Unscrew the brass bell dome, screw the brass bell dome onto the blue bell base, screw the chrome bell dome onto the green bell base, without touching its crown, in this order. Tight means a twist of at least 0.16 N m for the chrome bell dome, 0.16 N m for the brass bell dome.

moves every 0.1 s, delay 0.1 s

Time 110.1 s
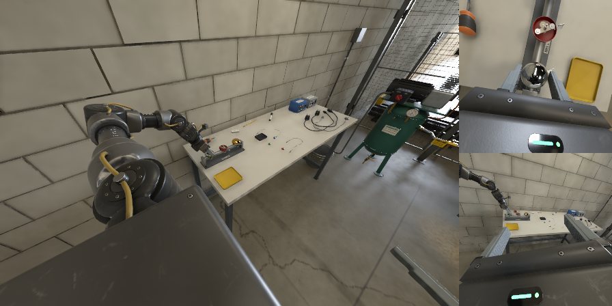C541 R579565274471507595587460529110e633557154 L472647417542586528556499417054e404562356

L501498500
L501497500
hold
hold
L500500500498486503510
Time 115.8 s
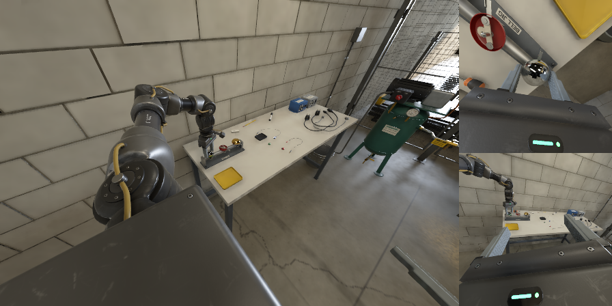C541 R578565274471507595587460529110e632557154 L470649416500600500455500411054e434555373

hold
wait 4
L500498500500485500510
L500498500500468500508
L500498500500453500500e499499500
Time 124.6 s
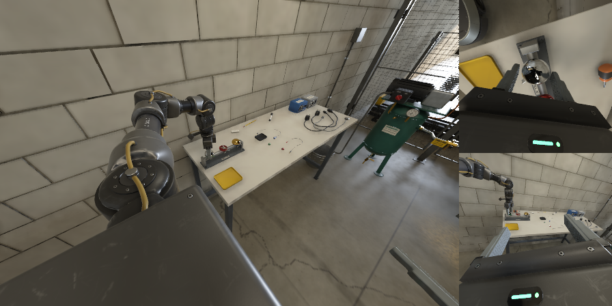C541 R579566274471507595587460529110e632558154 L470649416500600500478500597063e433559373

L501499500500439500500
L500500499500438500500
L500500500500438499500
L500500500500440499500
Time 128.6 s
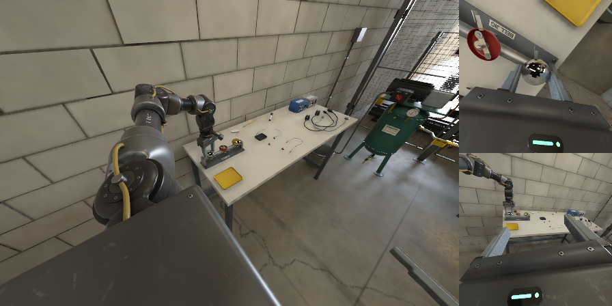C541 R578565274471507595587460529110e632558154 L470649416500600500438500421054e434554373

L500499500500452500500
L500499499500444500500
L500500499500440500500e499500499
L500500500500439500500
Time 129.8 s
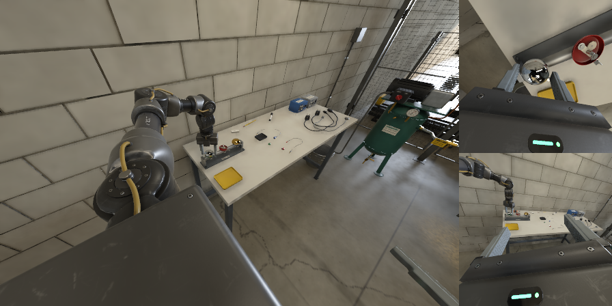C541 R579565274471507595587460529110e632558154 L470649416500600500600500508063e434557373

L500501499500439500500
L499500500500438500500
L499500500500439500500
L500500500500439500500
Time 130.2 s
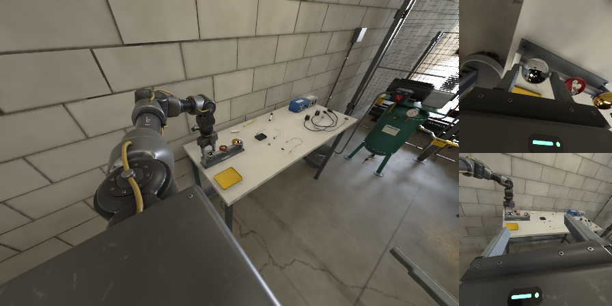C541 R578565274471507595587460529110e632558154 L470649416500600500559500581063e433558373

L500500500500438500500e500499501
L500500500500439500500
L501499500500439499500
L500499499500439500500
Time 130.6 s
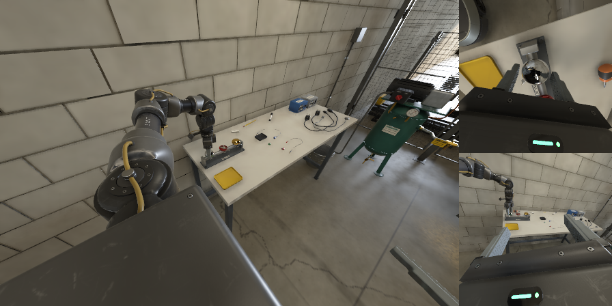C541 R579565274471507595587460529110e632558154 L470649416500600500478500598063e433558373

L499500499500439500500
L500500500500438500500
L500500500500439500500
L500500500500440500500
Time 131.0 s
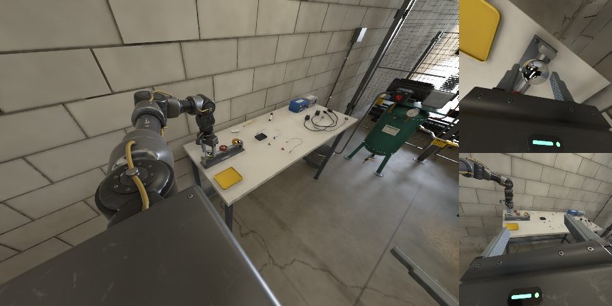C541 R579565274471507595587460529110e632558154 L470649416500600500412500548063e433559373

L500500500500446499500e499499501
L500500500500458499487
L501499500500489500500
L500500499500522500500
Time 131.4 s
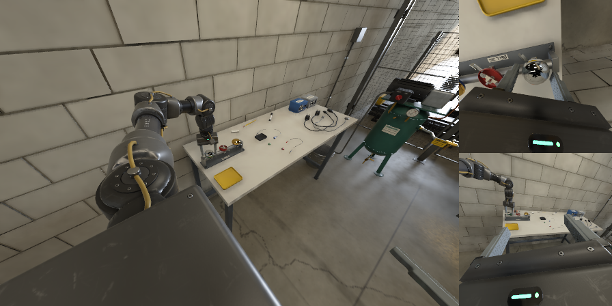C541 R579565274471507595587460529110e632558154 L470649416500600500403500476063e433560373

L501500499500546500500
L501500499500557500500
L500500499500561500493
L500500499500562500504
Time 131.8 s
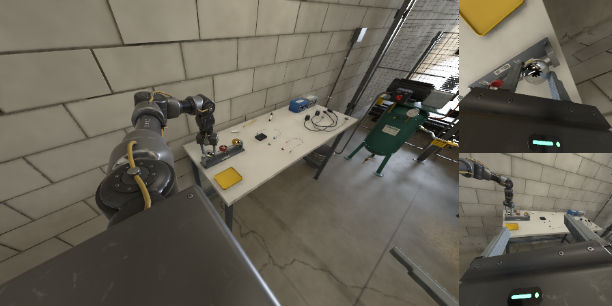C541 R579565274471507595587460529110e632558154 L470649416500600500403500525054e433560373

L500500500500562500500e501496502
L500500500500562501500
L500500500500562501500
L500500500500562500500
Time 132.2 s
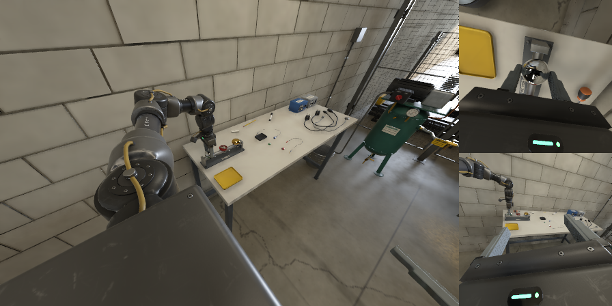C541 R579565274471507595587460529110e632557154 L470649416500600500455500590054e433558373

L500500500500561500500
L500500500500561500500
L500500500500561500500e501496501
L500500500500562500500
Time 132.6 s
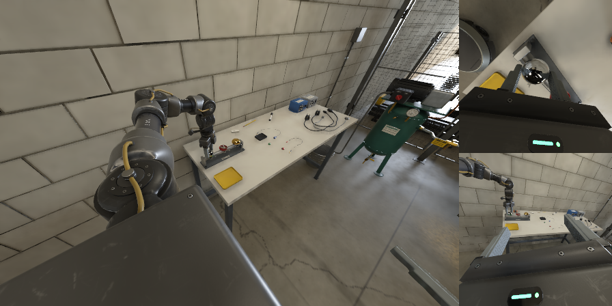C541 R579565274471507595587460529110e632557154 L470649416500600500539500592054e434558373

L500500500500562500500
L500500500500561500500
L500500500500561500500
L500500500500562500500
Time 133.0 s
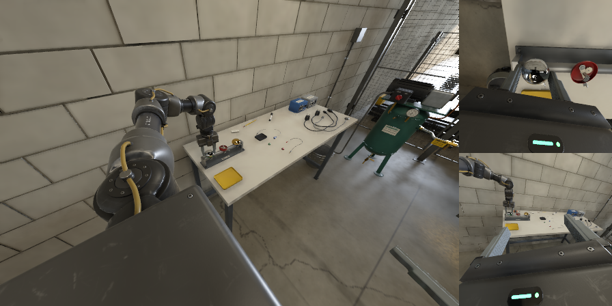C541 R579565274471507595587460529110e632558154 L470649416500600500595500531054e434557373

L500500500500562500500e500495500
L501500500500562500500
L501500500500561500500
L501500500500562500500
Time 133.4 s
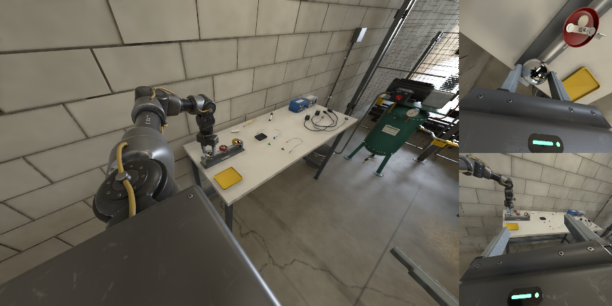C541 R579565274471507595587460529110e632558154 L470649416500600500586500448054e434556373

L501500500500562500500
L501500500500562500500
L501500500500562499500e500495499
L501500500500560499500
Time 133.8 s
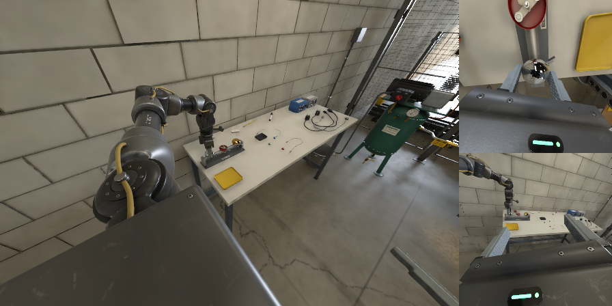C541 R579565274471507595587460529110e632558154 L470649416499600500517500401054e434555373

L501500500500553500500
L501500500500544500500
L501500500500527500500
hold
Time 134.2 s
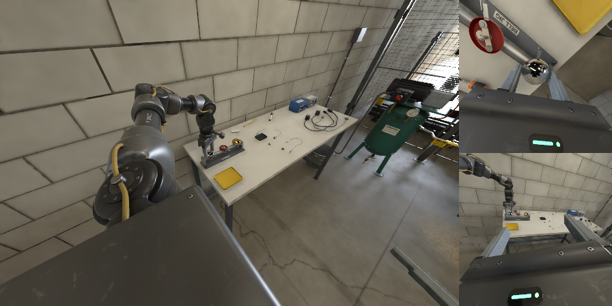C541 R579565274471507595587460529110e633558154 L470649416500600500446500416054e434554373

hold
hold
L501499500500484500510
L501499500500466500508
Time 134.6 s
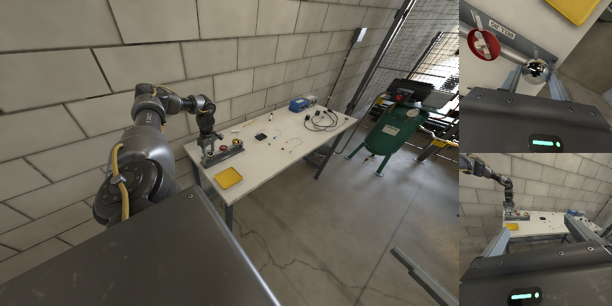C541 R579565274471507595587460529110e633558154 L470649416500600500438500422054e435554373

L501499500500451500500
L501499500500443500500
L499500499500439500500
L499500500500438499500e497500499
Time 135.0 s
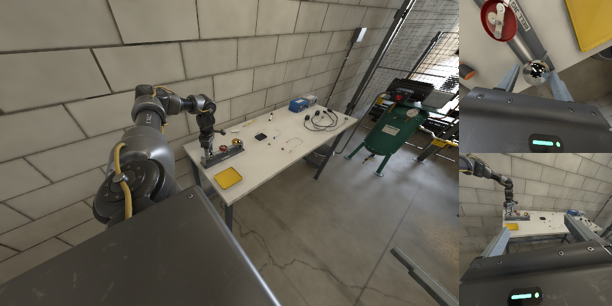C541 R579565274471507595587460529110e632558154 L470649416500600500492500400062e434555373

L499500500500439499500
L500500500500439500500
L500500499500438501500
L500500500500438500500
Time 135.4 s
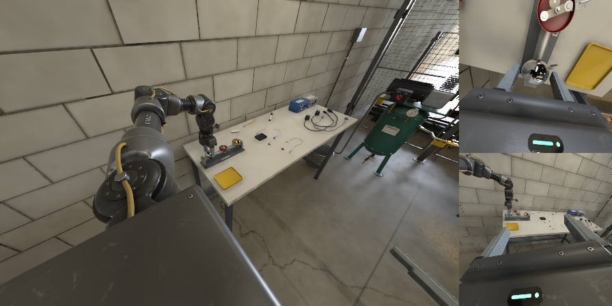C541 R578565274471507595587460529110e633558154 L470649416500600500571500429062e434556373

L500500500500438500500
L499500500500438500500
L500500499500439500500
L500500499500439500500e499499499
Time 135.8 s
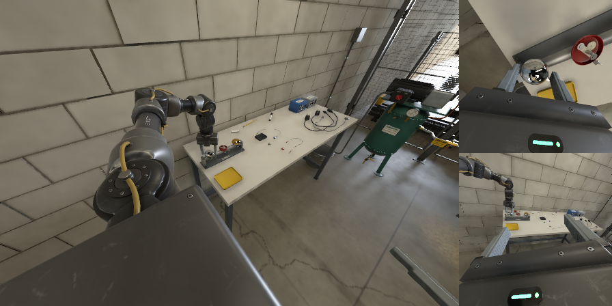C541 R578565274471507595587460529110e632558154 L470649416500600500600500507062e434557373

L500500500500438500500
L500499500500438500500
L500500500500438500500
L500500500500439500500
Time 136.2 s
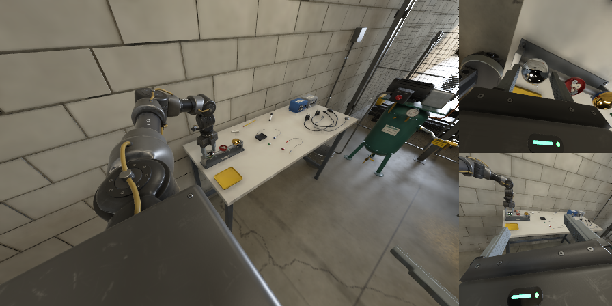C541 R579565274471507595587460529110e632558154 L470649416500600500559500580062e433557373

L500500500500438500500
L500500500500439499500
L500500500500439499500e498499500
L500499500500439500500
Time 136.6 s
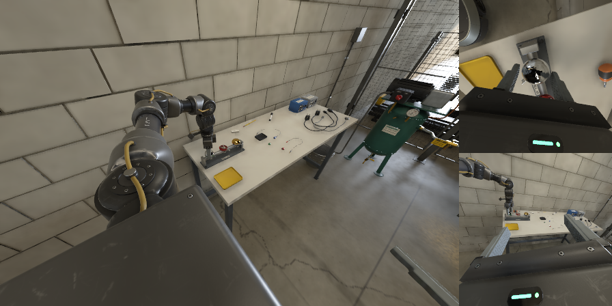C541 R579565274471507595587460529110e632558154 L470649416500600500478500598062e433559373

L500499500500438500500
L500500499500438500500
L500500499500439500500
L500500500499440500500
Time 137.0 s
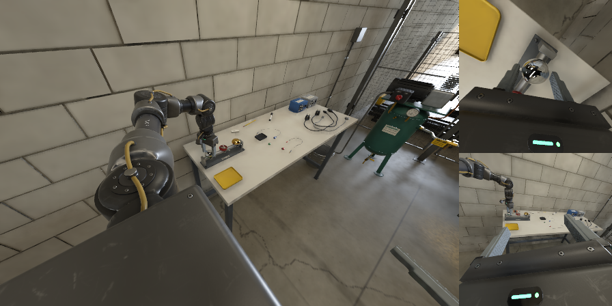C541 R579565274471507595587460529110e632557154 L470649416500600500412500547062e433559373

L500500500500447499500
L500500500500459499487
L500500500500490500500
L500499500500521500500e501496502
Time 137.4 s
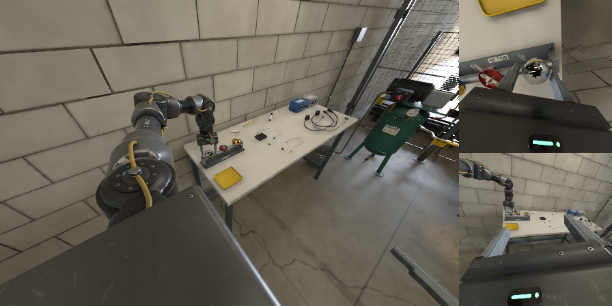C541 R579565274471507595587460529110e632557154 L470649416500600500403500476062e432560373

L501500500500545500500
L501499500500556500500
L500500500500561500500
L500500500500562500493
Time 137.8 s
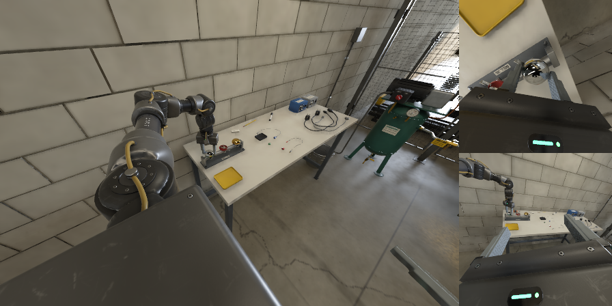C541 R579565274471507595587460529110e632557154 L470649416500600500403500525054e433559373

L500500500500562500504
L500500500500561500500
L500499500500561500500e501496501
L500499500500561500500
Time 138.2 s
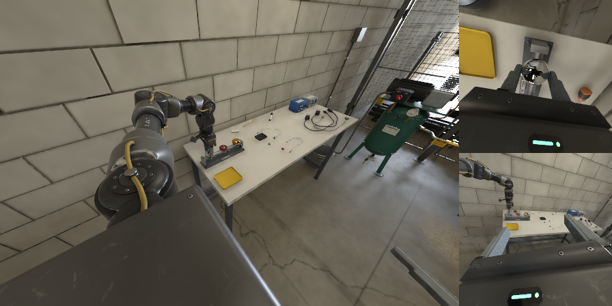C541 R579565274471507595587460529110e632557154 L470649416500600500456500590054e433559373

L501499500501562500500
L501499500501561500500
L500500500500562500500
L500500500500562500500
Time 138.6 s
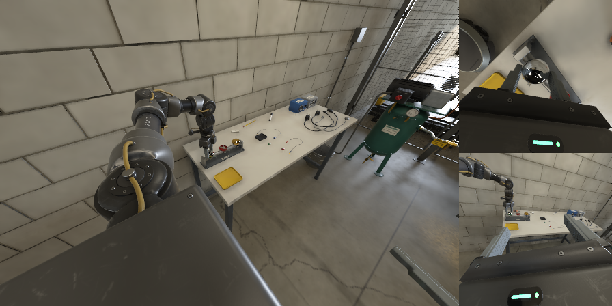C541 R579565274471507595587460529110e632558154 L470649416500600500538500592054e433558373

L500499500500562500500e500495500
L500499500500562500500
L500499500500562500500
L501499500500561500500
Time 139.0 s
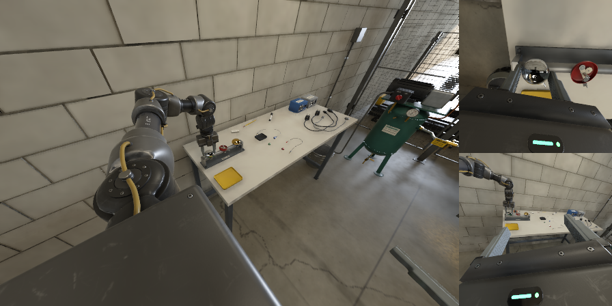C541 R579565274471507595587460529110e632558154 L470649416500600500595500531054e434557373

L501499500500561500500
L501499500500561500500
L500499500500562500500e500495500
L500499500500561500500
